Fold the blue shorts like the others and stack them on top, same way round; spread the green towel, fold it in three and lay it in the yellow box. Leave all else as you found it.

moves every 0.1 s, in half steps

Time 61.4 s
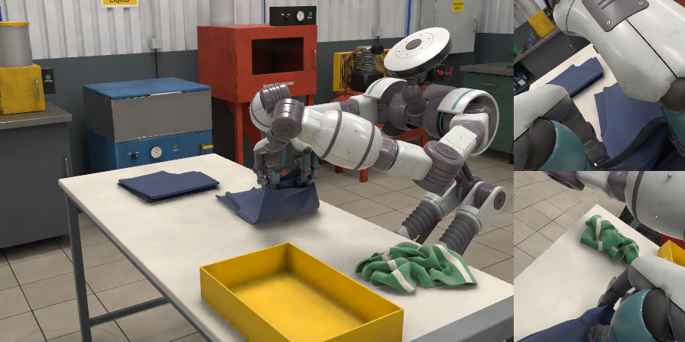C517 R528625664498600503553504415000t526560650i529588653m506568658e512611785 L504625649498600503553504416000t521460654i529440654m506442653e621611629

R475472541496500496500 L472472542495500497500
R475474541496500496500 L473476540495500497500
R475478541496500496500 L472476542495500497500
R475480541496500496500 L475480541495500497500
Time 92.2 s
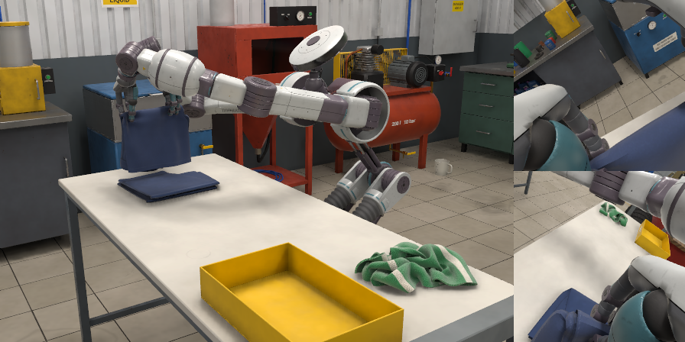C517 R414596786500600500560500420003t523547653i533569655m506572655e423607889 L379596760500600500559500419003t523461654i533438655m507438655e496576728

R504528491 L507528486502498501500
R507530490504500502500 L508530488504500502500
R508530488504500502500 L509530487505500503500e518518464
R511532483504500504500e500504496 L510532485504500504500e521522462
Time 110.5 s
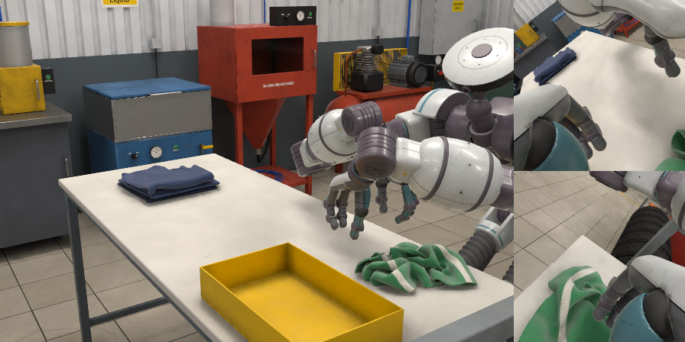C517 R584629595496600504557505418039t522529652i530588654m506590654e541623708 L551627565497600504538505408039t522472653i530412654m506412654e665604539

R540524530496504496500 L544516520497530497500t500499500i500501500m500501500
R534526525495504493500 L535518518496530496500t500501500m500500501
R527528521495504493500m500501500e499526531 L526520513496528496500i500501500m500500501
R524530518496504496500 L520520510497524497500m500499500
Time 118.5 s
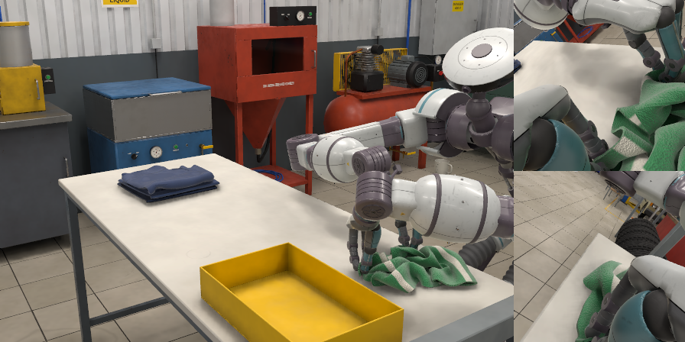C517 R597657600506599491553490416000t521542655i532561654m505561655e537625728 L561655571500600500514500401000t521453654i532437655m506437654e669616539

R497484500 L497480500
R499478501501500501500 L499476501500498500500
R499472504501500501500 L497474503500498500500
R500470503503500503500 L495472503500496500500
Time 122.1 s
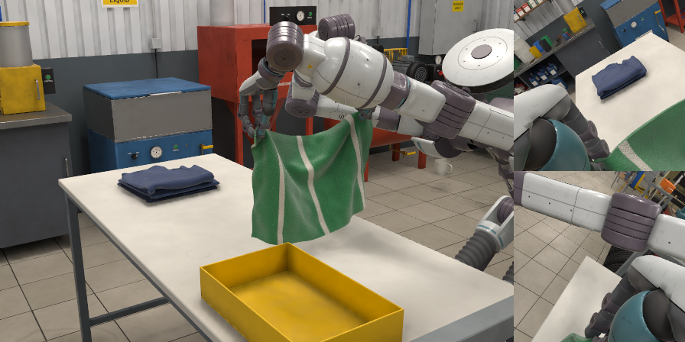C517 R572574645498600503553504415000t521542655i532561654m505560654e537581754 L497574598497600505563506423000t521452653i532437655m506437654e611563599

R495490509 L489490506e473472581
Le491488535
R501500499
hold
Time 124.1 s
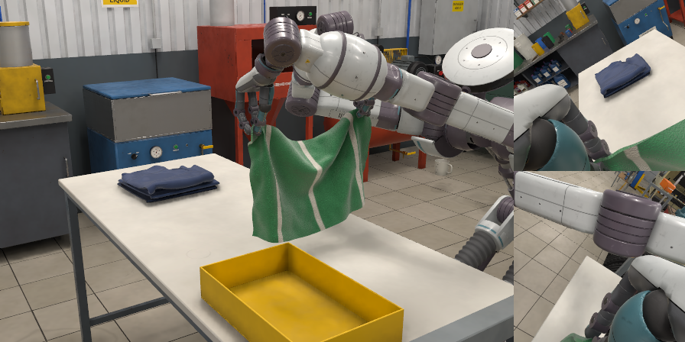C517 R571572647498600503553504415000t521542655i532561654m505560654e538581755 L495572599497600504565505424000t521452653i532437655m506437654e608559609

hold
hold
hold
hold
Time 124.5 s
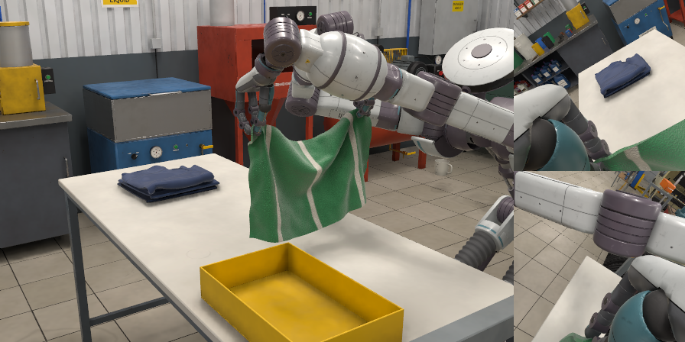C517 R571572647498600503553504415000t521542655i532561654m505560654e538581755 L495572599497600504565505424000t521452653i532437655m506437654e608559609

hold
hold
hold
hold
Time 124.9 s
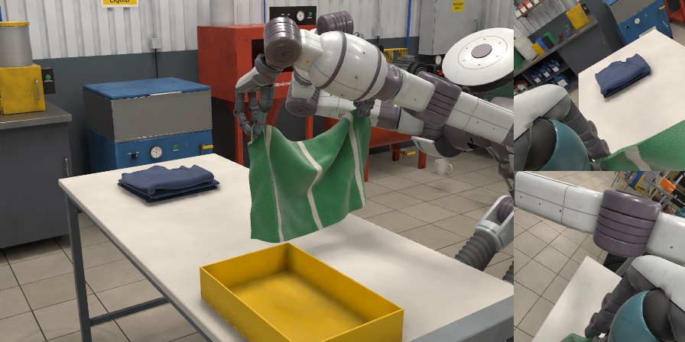C517 R571572647498600503553504415000t521542655i532561654m505560654e538581755 L495572599497600504565505424000t521452653i532437655m506437654e608559609

hold
hold
hold
hold
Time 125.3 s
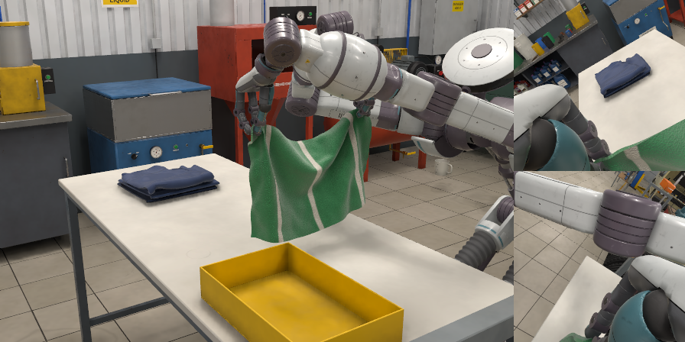C517 R571572647498600503553504415000t521542655i532561654m505560654e538581755 L495572599497600504565505424000t521452653i532437655m506437654e608559609

hold
hold
hold
hold
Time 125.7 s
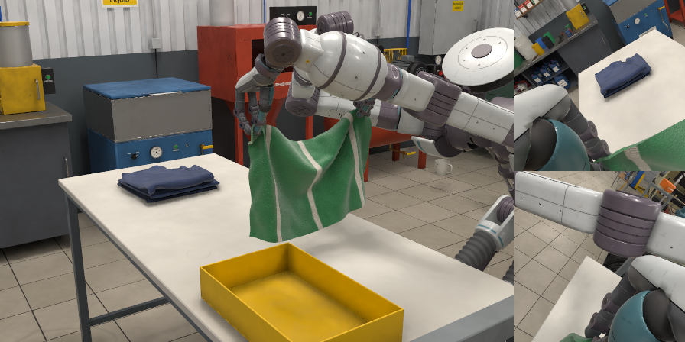C517 R571572647498600503553504415000t521542655i532561654m505560654e538581755 L495572599497600504565505424000t521452653i532437655m506437654e608559609

hold
hold
hold
hold
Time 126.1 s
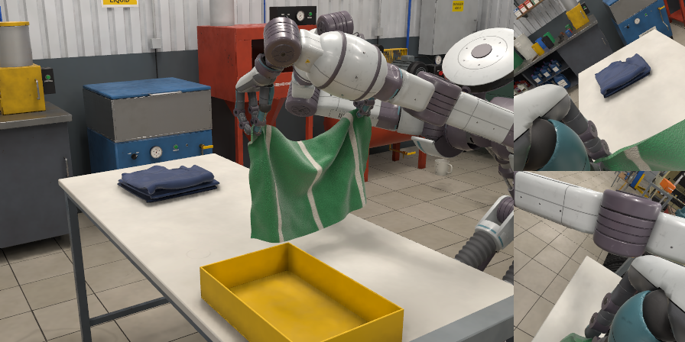C517 R571572647498600503553504415000t521542655i532561654m505560654e538581755 L495572599497600504565505424000t521452653i532437655m506437654e608559609

hold
hold
hold
hold
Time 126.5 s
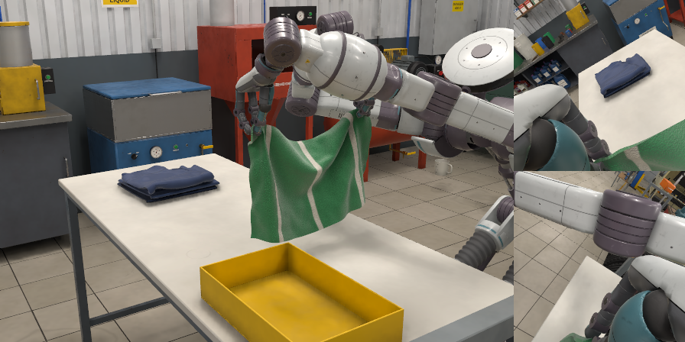C517 R571572647498600503553504415000t521542655i532561654m505560654e538581755 L495572599497600504565505424000t521452653i532437655m506437654e608559609

hold
hold
B500498500
B501495500
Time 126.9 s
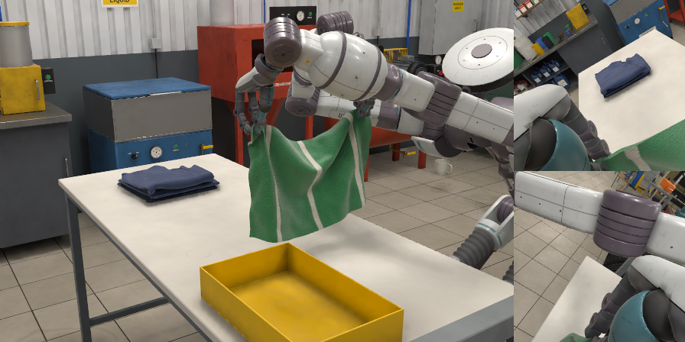C517 R571572647498600503553504415000t521542655i532561654m505560654e538581755 L495572599497600504565505424000t521452653i532437655m506437654e607559610

B502492500
B504488500
B505484500
B505480501
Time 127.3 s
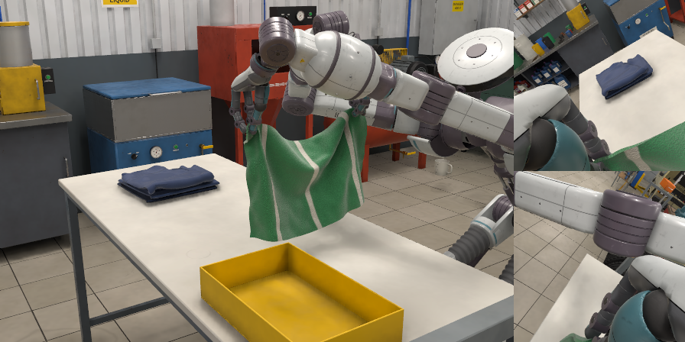C517 R568572650498600504553504415000t521542655i532561654m505560654e534581759 L492572602497600504565505424000t521452653i532437655m506437654e604559613

B506477501
B507473501
B508471500
B508468500
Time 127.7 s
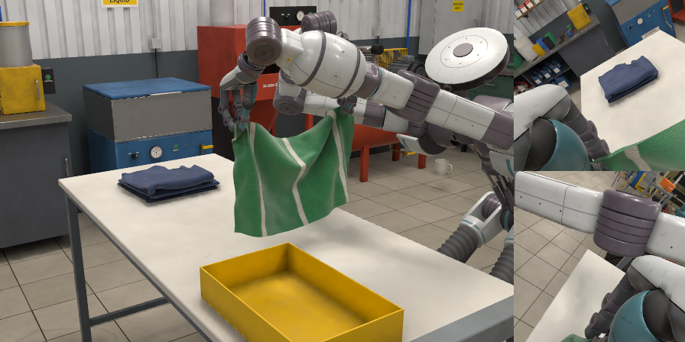C517 R559572657498600503553504415000t521542655i532561654m505560654e525581766 L484572609497600504565505424000t521452653i532437655m506437654e596559620

B509466501
B510464501
B510463501
B510462501
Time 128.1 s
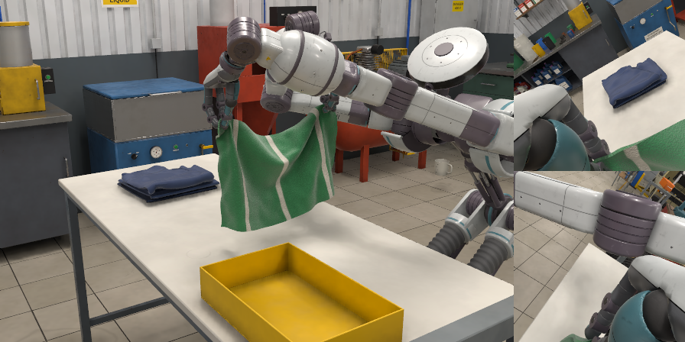C517 R548572667498600503553504416000t521542655i532561654m505560654e514581776 L472572619497600504565505424000t521452653i532437655m506437654e584559630

B511461501
B511460501
B511460501
B510460501
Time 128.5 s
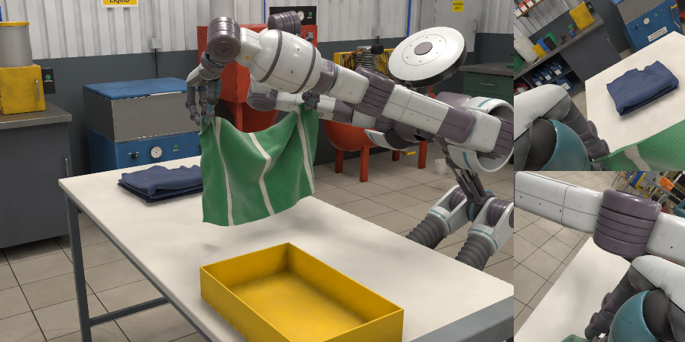C517 R535573679498600503554504416000t521542655i532561654m505560654e501581787 L460573630497600504565505424000t521452653i532437655m506437654e572559641

L500500500 B510461500
B510462501
B510464501
B509466501
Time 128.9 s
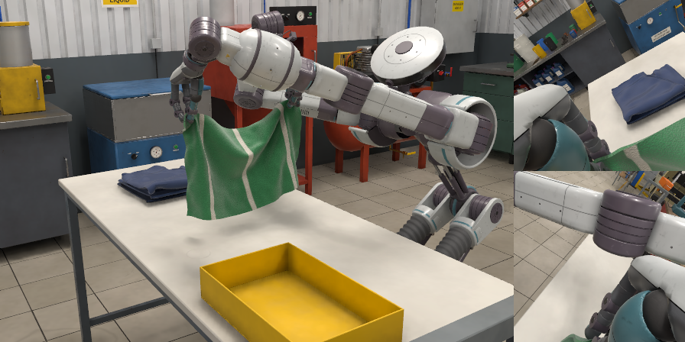C517 R523572690498600503554504416000t521542655i532561654m505560654e488581797 L447572641497600504565505425000t521452653i532437655m506437654e560559652

B508468500
B508470500
B507473501
B506477501
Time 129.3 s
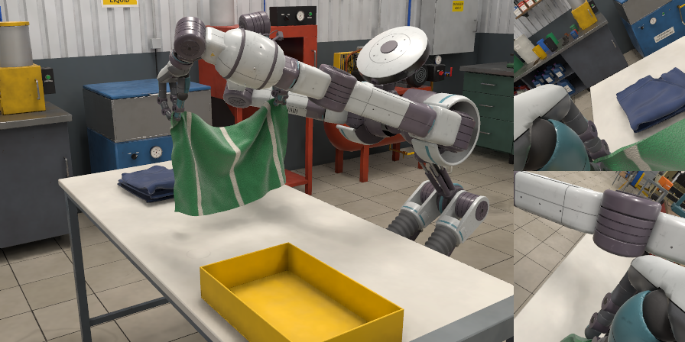C517 R513572698498600503554504416000t521542655i532561654m505560654e478581806 L438572649497600504565505425000t521452653i532437655m506437654e550559661

B506480501
B505483500
B504487500
B502491500
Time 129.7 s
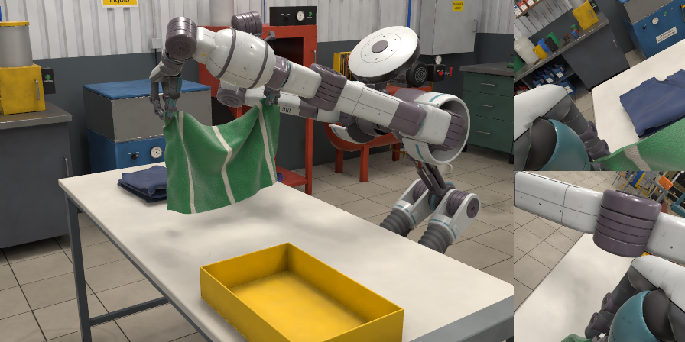C517 R507573703498600503554504416000t521542655i532561654m505560654e473581811 L432573654497600504566505425000t521452653i532437655m506437654e544559666

B501495500
hold
hold
hold
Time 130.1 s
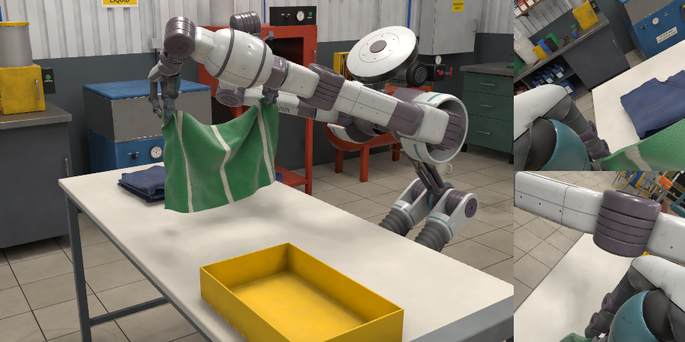C517 R507572704498600503554504416000t521542655i532561654m505560654e472581812 L431572655497600504566505425000t521452653i532437655m506437654e543559666

hold
hold
hold
R507502504 Le505502486
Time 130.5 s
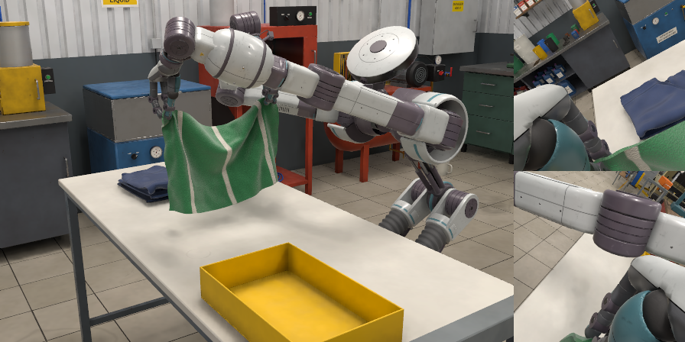C517 R506573704498600503554504416000t521542655i532561654m505560654e472581812 L431573655497600504566505425000t521452653i532437655m506437654e543559666

R517502508 L503502500500502500500
R525504512 L503504500
R528506514 L503506500501504501500
R529506516 L503504503
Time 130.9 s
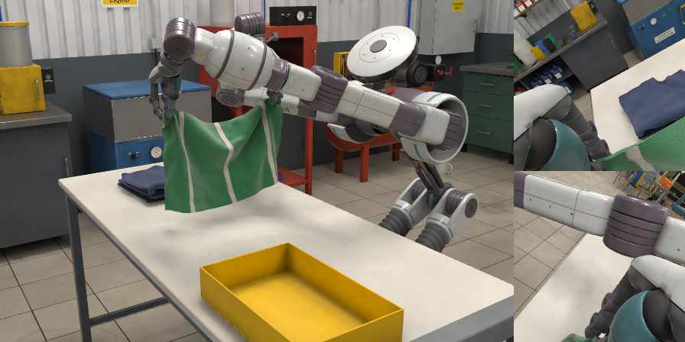C517 R511573706498600503554504416000t521542655i532561654m505560654e472581813 L432573655497600504564505424000t521452653i532437655m506437654e545561661

R532506516500502500500 L503504503500504500500
R532506516 L503504500
R530504517 L502506504501504499500
R525504514
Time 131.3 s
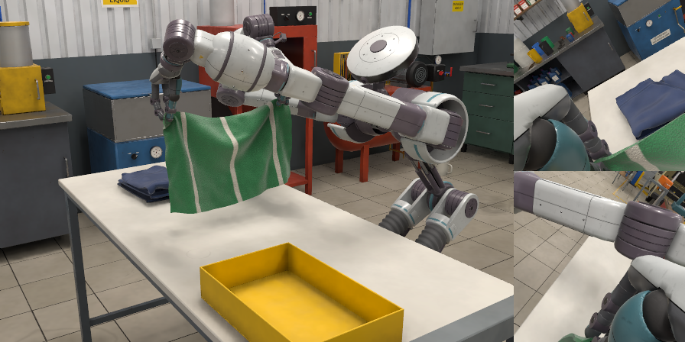C517 R518575709498600503553504415000t521542655i532561654m505560654e472581816 L432574655497600504562505422000t521452653i532437655m506437654e545561661

R517504511 L501504501500502500500
R512502505
R506500500 L503502497
hold
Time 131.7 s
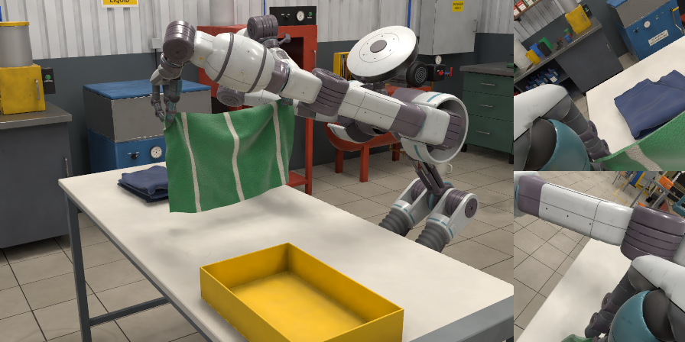C517 R520575710498600503553504415000t521542655i532561654m505560654e472581817 L432575655497600504562505421000t521452653i532437655m506437654e545562659

hold
hold
hold
R501500499e504494504
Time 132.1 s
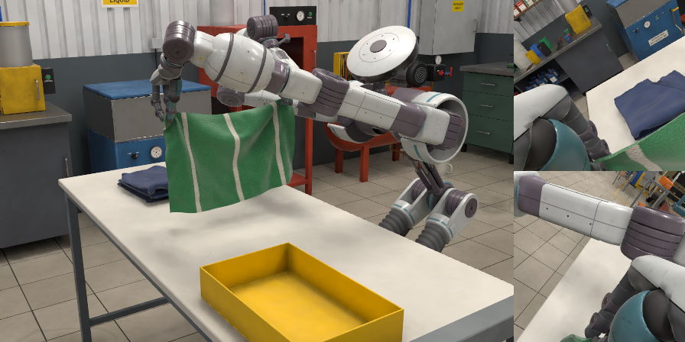C517 R520575711498600503553504415000t521542655i532561654m505560654e472581817 L432575655497600504562505421000t521452653i532437655m506437654e546562659

R501500496
hold
hold
hold
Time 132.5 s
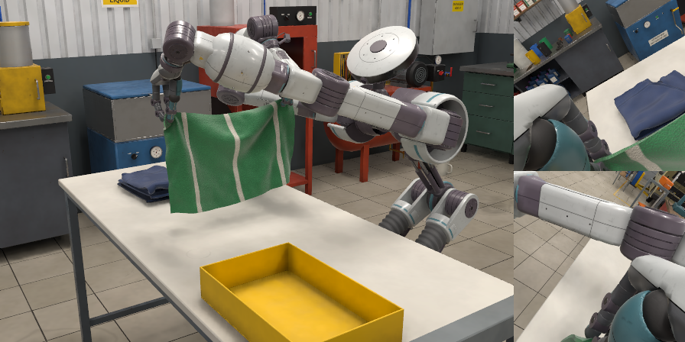C517 R520575710498600503553504415000t521542655i532561654m505560654e472580817 L432575655497600504562505421000t521452653i532437655m506437654e545562659

hold
hold
hold
hold
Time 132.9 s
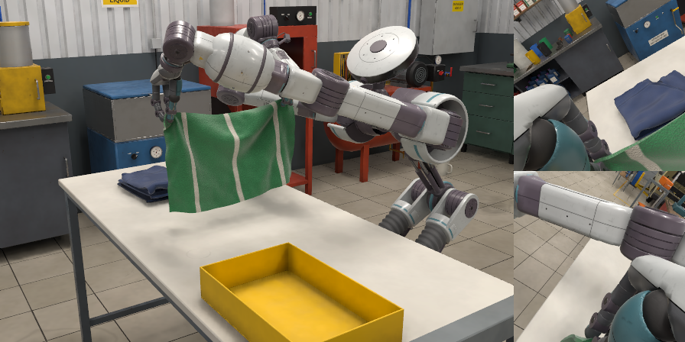C517 R520575710498600503553504415000t521542655i532561654m505560654e472580817 L432575655497600504562505421000t521452653i532437655m506437654e545562659

hold
hold
hold
hold
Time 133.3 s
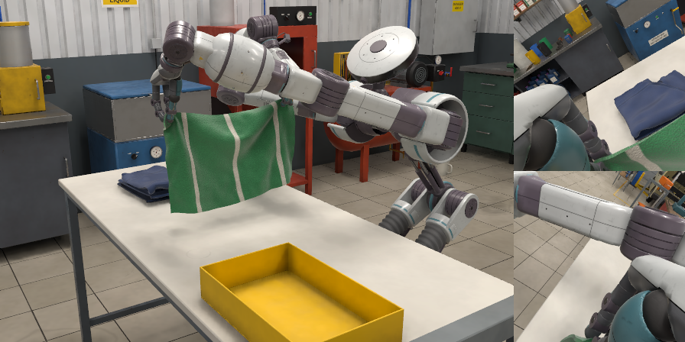C517 R520575710498600503553504415000t521542655i532561654m505560654e472580817 L432575655497600504562505421000t521452653i532437655m506437654e545562659

hold
hold
hold
hold
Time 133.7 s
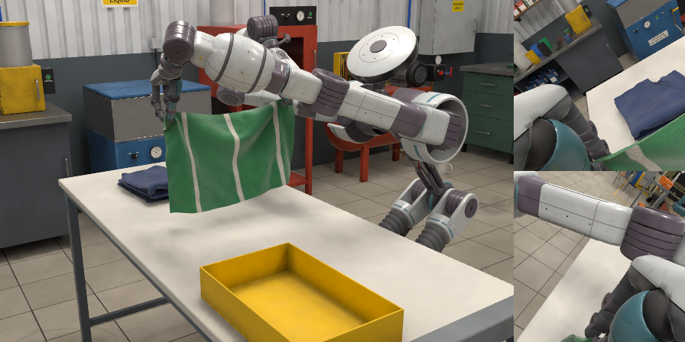C517 R520575710498600503553504415000t521542655i532561654m505560654e472580817 L432575655497600504562505421000t521452653i532437655m506437654e545562659

hold
hold
hold
hold
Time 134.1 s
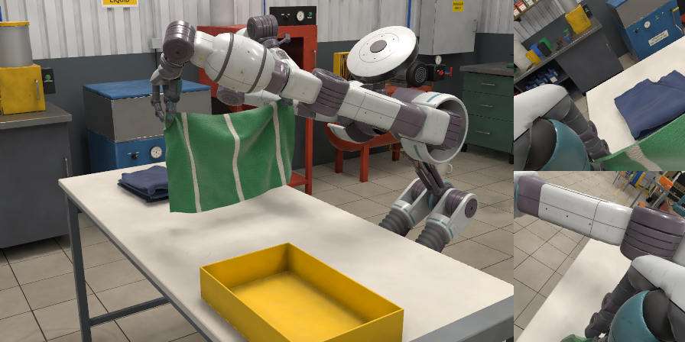C517 R520575710498600503553504415000t521542655i532561654m505560654e472580817 L432575655497600504562505421000t521452653i532437655m506437654e545562659

hold
hold
hold
hold
hold
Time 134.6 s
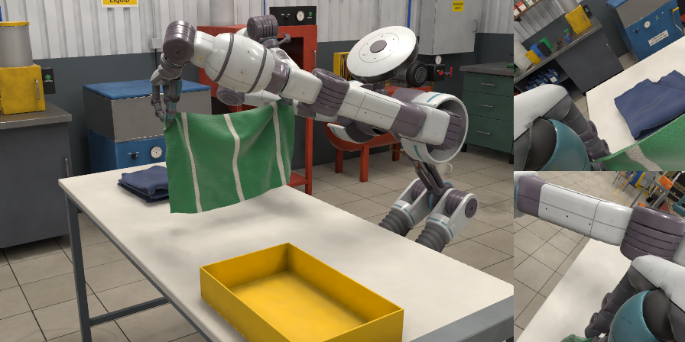C517 R520575710498600503553504415000t521542655i532561654m505560654e472580817 L432575655497600504562505421000t521452653i532437655m506437654e545562659

hold
hold
hold
hold
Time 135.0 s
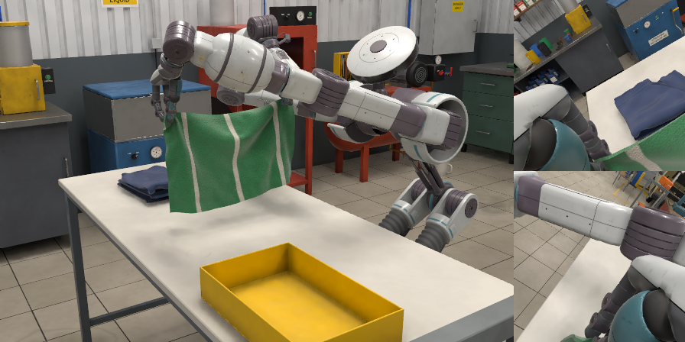C517 R520575710498600503553504415000t521542655i532561654m505560654e472580817 L432575655497600504562505421000t521452653i532437655m506437654e545562659

hold
R496510516 L494510513
R494520530 L487520526
R493526537 L483528533
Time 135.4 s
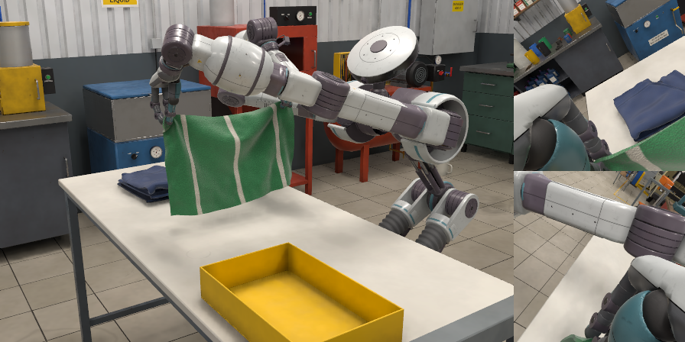C517 R520578714498600503553504415000t521542655i532561654m505560654e473582820 L431578659497600504562505421000t521452653i532437655m506437654e545564658

R495526536 L486528530
R497530530501500501500 L490530523
R501532523 L494532516
R501534511503500500500 L498534509501500501500e513522465
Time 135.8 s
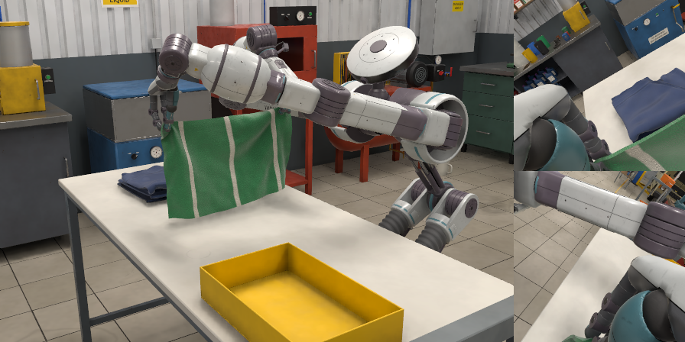C517 R519584720497600503553504415000t521542655i532561654m505560654e474587828 L428585663497600504562505421000t521452653i532437655m506437654e546569654

R504538501504500501500 L503538500e518526457
R511540485 L511542483503500503500e524528444
R517542472503500503500 L517542470506500503500
R524542462503500503500e491502468 L525540458506500503500
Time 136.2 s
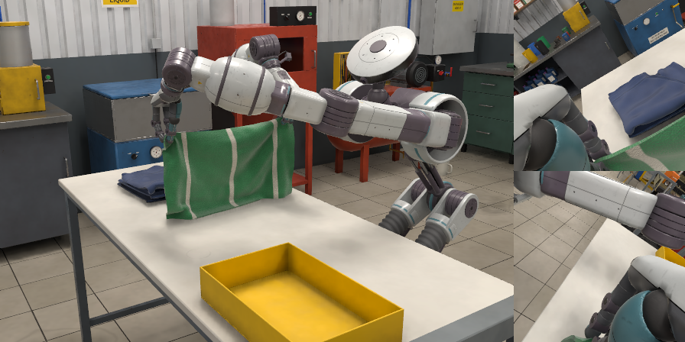C517 R521593716496600506553507415000t521542655i532561654m505560654e473590827 L431593660496600505562507422000t521452653i532437655m506437654e550574643

R528544458504500501500e491498459 L528544455
R528544458503500503500 L529542456503500503500
R526542459 L526542459503500503500
R526542459501500501500 L526542459504500501500
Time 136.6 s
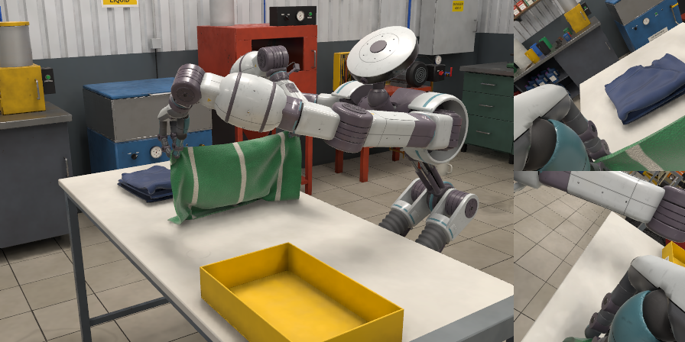C517 R527602707495600508553510416000t521542655i531561654m505560654e471590818 L437602651494600507561509422000t521452653i532437655m506437654e558582631

R526542459 L526542456504500501500
R529542456501500501500 L529540453503500503500
R531540455503500503500 L530542452503500503500e539528457
R532540453 L531540455e537524463
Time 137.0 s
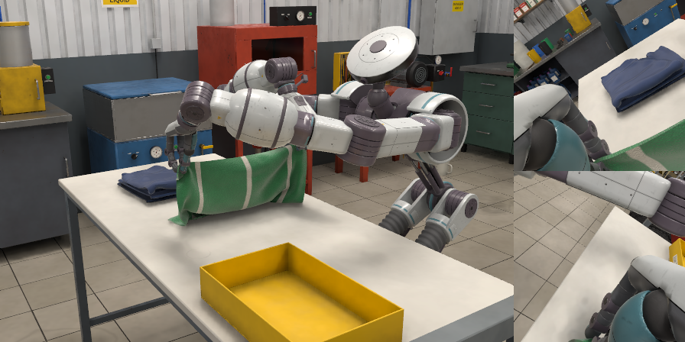C517 R533611698494599511553513416000t521542655i531561654m505560654e470592807 L442611641492599509561512422000t521452653i532437655m506437654e565589622

R530542452501500501500 L530542452504500501500e534528466
R529544453501500501500 L529542453
R529542453503500503500e499500445 L529542451504500501500
R531542455 L529544453503500503500
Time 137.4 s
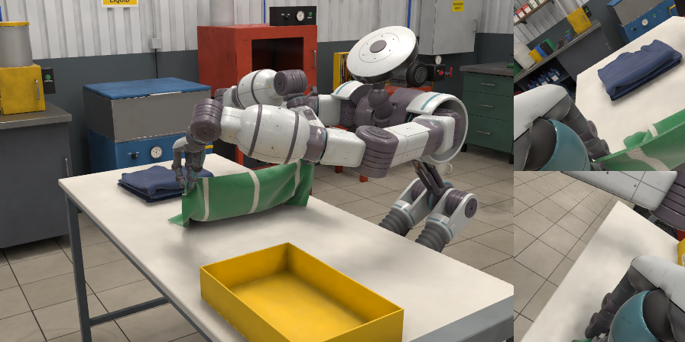C517 R539620688493599513553515416000t521542655i531560654m505560654e469593794 L448620631491599512561515422000t521452653i532437655m506437654e573595615

R532540453502500504500 L530542452503500503500
R529542453 L531542455504500501500
R529542453503500503500 L531542455504500501500
R528542455 L529542453503500503500e532524477
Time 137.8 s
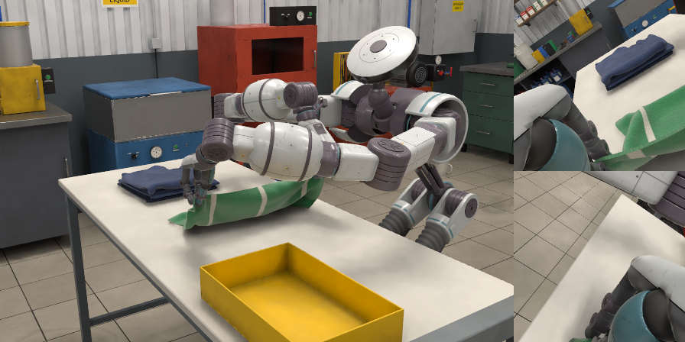C517 R545629678491598516552518417000t521542655i531560654m505560654e470596781 L455629622489598514561518423000t521452653i532437655m506437654e580602609

R529540456501500501500 L528540455503500503500e532520480
R529540456501500501500 L528540455
R529538456503500503500 L528538458503500503500
R528536458e513504447 L526538456
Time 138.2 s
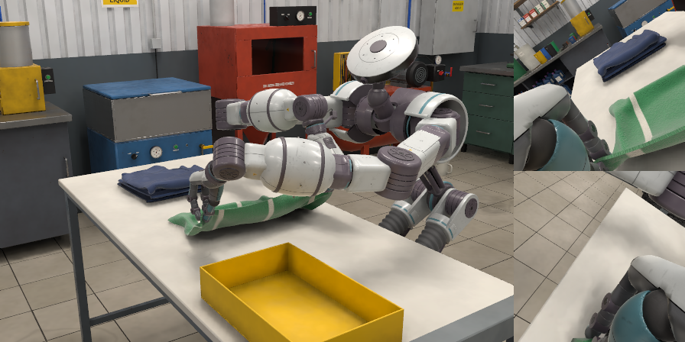C517 R551637669490598518552521417000t521542655i531560654m505560654e472598768 L461637612487598516560521423000t521452653i532437655m506437654e586607605

R528534458502500504500 L526536456504500501500
R528534461 L526534459504500501500
R525534461503500503500 L526534459503500503500
R524530462 L524530462503500503500
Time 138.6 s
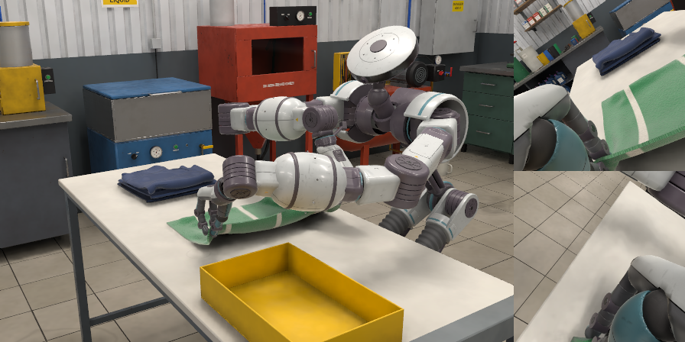C517 R557645660488597520552524418000t521542655i531560654m505560654e475600757 L466644604485597518560524424000t521452653i532437655m506437654e591612603

R522528464503500503500 L522530464e518510492
R523528466 L521528465501500501500
R521526468501500501500 L521524468503500503500
R520524469501500501500e517502464 L520524469
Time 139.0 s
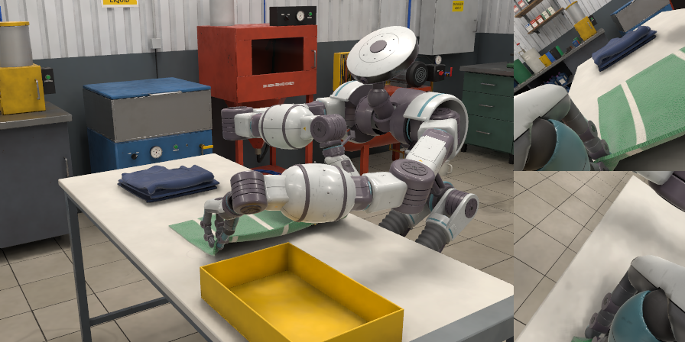C517 R561650653487597522551526418000t521542655i531560654m505560654e479602747 L470650597484597521560526424000t521452653i532437655m506437654e594615602

R517522472 L519524471501500501500
R514520475500500503500 L516520474501500501500
R515518478 L513518480
R509510487 L508512488
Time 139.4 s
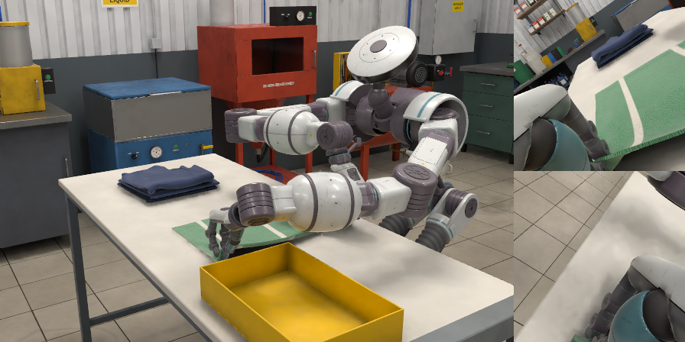C517 R564654648486596523551527418000t521542655i531560654m505560654e482603741 L474654592483596521559527424000t521452653i532437655m506437654e596618601

R504504496500498500500
hold
R499500501500500500500
R500500500
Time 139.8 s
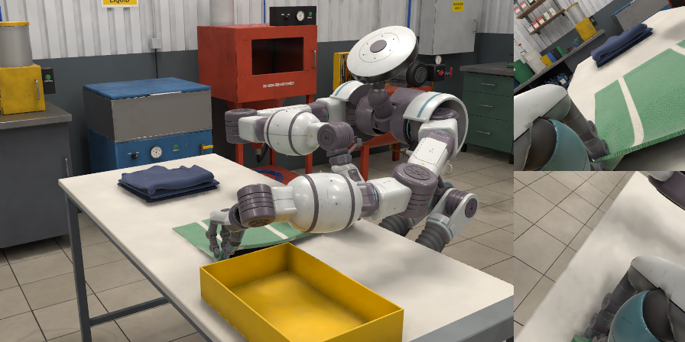C517 R564655648485596523551527419000t521542655i531560654m505560654e483603740 L474655592483596521559527424000t521452653i532437655m506437654e596618601

hold
hold
R500500500499500499500
R500500500497500497500t503526491i498491496m501499498 L501498499499500499500t503480492i497512495m500501498
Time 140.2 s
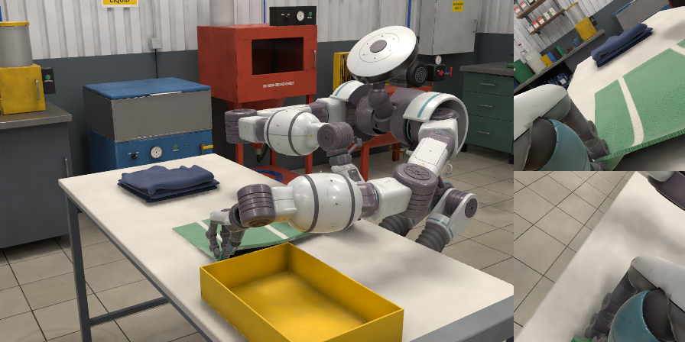C517 R564655648486596523551527418000t521542655i531560654m505560654e482603740 L474655592483596521559527424000t521452653i532437655m506437654e596618601

R501500499496500496500t501505496i499510501m500514500 L501498496497500497500t502501498i498493499m500487500
R503500497494500497500t500488498i500524501m500521500 L501498496497500497500t501518500i498480500m500483500
R503500497494500497500t501484499i499526500m500525501 L501500499497500497500t502522500i499478500m500478501
R504500496t501482500i499521498m501517500 L503500497497500497500t501519501i499480499m500485501
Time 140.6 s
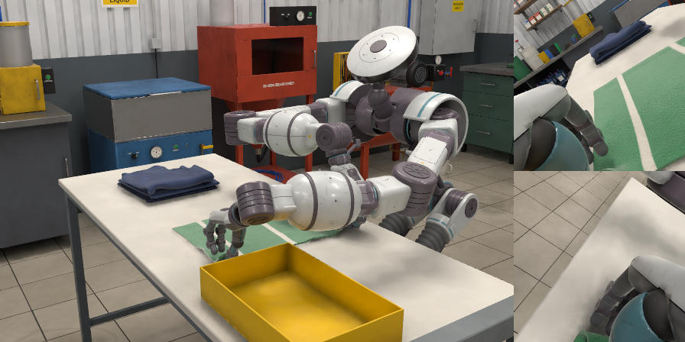C517 R565655647488597519552522417033t521531653i530584655m505584655e482605742 L474654591485597519560524424032t522469653i530416655m506416654e596617601

R504500493496500496500t500493500i499509499 L503498497497500497500t500508500i500492499
R505500491496500496500t500499500i500502500m500502500 L503498497497500497500t500501500
R504500493494500497500 L501498499497500497500
R505498491494500497500i500499500 L500496497497500497500
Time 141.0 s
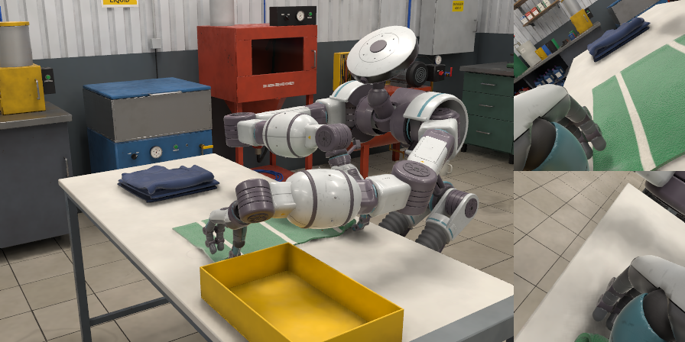C517 R566655645490598516552519417041t521527653i530589655m506589655e482607742 L475654590487598517560521423040t522472653i530411654m506412654e595616601

R505498491494500497500i500499500 L501496496497500497500
R507500490496500496500 L503496497497500497500
R509500487496500496500 L503496497494500497500
R511500483493500496500 L501494496494500497500
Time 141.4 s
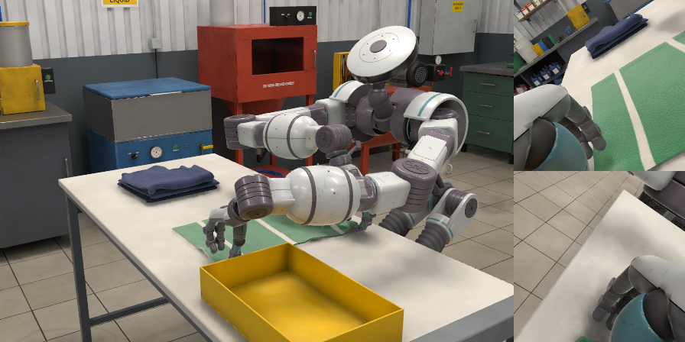C517 R568654643493599512553514416041t521527653i530588655m506588655e482609742 L475653589489598514561518423040t522472653i530411654m506412654e595615601

R513498480493500496500e505504491 L501490496496500496500
R516498477493500496500e508502485 L501488499496500496500
R517496475494500497500 L501484499496500496500
R517496475494500495500 L503482497496500496500
